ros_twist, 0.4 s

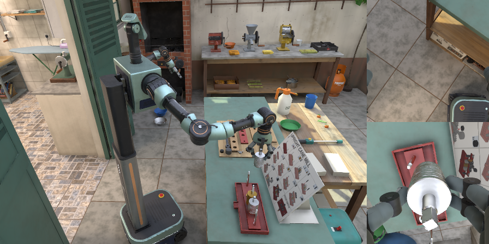R 432 -635 257, -1 -1 -100, 74 -68 0, 39, tips 0 -28 145, 12 27 146, -12 28 146. L 541 485 312, 44 0 -90, 0 -100 0, 126, tips 0 75 145, 12 -74 147, -12 -74 147. Base. Camera -365 -1327 1100, 39 75 -53, 87 -49 -4

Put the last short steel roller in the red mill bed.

right_twist: {linear: {x: -0.001, y: 0.002, z: 0.001}, angular: {x: -0.01, y: 0.00, z: 0.00}}
right_gripper: {position: 0.024}
right_thumb: {thumb_x: 0.000, thumb_y: 0.000, thumb_z: 0.000}
right_index: {index_x: 0.000, index_y: 0.000, index_z: 0.000}
right_middle: {middle_x: 0.000, middle_y: 0.000, middle_z: 0.000}
left_twist: {linear: {x: -0.001, y: 0.001, z: 0.000}, angular: {x: 0.00, y: 0.00, z: 0.00}}
left_gripper: {position: 0.126}
left_thumb: {thumb_x: 0.000, thumb_y: 0.000, thumb_z: 0.000}
left_index: {index_x: 0.000, index_y: 0.000, index_z: 0.000}
left_middle: {middle_x: 0.000, middle_y: 0.000, middle_z: 0.000}
cmd_vel: {linear: {x: -0.088, y: -0.042}, angular: {z: -0.259}}
